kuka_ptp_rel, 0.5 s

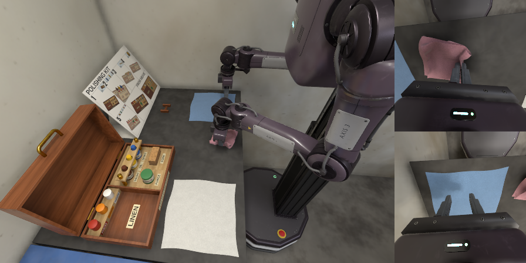R joints -27 -4 8 119 0 -92 -13, 310 -266 892, 0 0 -100, -8 100 0, 43. L joints -12 5 -37 98 6 -84 23, 311 14 835, -1 -6 -100, 14 99 -6, 3. Torso joints 886. Base. Camera 295 560 1508, 15 -66 -74, -99 -16 -5

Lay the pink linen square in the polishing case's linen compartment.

R: PTP_REL {A1 0.00, A2 0.00, A3 0.00, A4 -0.04, A5 0.00, A6 0.05, A7 0.00}
L: PTP_REL {A1 0.56, A2 0.53, A3 -0.82, A4 6.30, A5 -3.47, A6 -6.47, A7 4.13}
L: GRIP(1.5)
